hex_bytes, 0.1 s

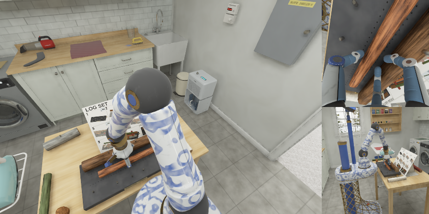R -181 700 340, -2 100 8, -46 -8 89, 46, tips 0 -39 147, 20 20 144, -19 19 144. Base. Head -28 44. Camera 776, 0 69 72, 100 0 0

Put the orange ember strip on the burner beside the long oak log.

7FC81A707800800800ACE8008008008257EC80B7CE7FD80C800800800800800
